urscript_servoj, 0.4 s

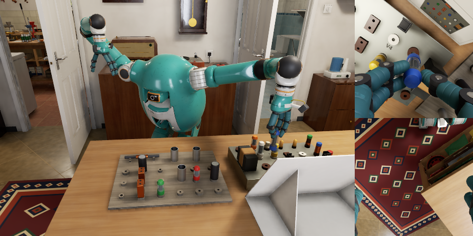R joints 23 134 47 118 -34 96 148, 301 -219 314, 0 0 -100, 0 100 0, 126, tips 0 -75 146, 12 74 147, -12 74 147. L joints 121 114 -86 71 -79 103 -39, 395 647 207, 0 0 -100, 92 -40 0, 13, tips 0 16 145, 12 -13 146, -12 -15 146. Torso joints 376. Base. Camera 1225 681 610, -81 -41 -41, -46 89 0
servoj([0.4091, 2.3462, 0.8170, 2.0526, -0.6009, 1.6833, 2.5894]) # right
rq_move(0) # right
set_thumb([0.000, -0.075, 0.146]) # right
set_index([0.012, 0.074, 0.147]) # right
set_middle([-0.012, 0.074, 0.147]) # right
servoj([2.1196, 1.9864, -1.4964, 1.2388, -1.3723, 1.8028, -0.6776]) # left
rq_move(230) # left
set_thumb([0.000, 0.016, 0.145]) # left
set_index([0.012, -0.013, 0.146]) # left
set_middle([-0.012, -0.015, 0.146]) # left
set_torso([0.376])
set_base([0.000, 0.000, 0.0000])

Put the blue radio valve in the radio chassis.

servoj([0.4074, 2.3462, 0.8160, 2.0533, -0.6021, 1.6821, 2.5886]) # right
servoj([2.1969, 2.0800, -1.7295, 1.2464, -1.3565, 1.6726, -0.8337]) # left
rq_move(255) # left
set_thumb([0.000, -0.001, 0.138]) # left
set_index([0.012, 0.000, 0.141]) # left
set_middle([-0.012, 0.000, 0.140]) # left
set_base([0.000, 0.000, 0.0001])
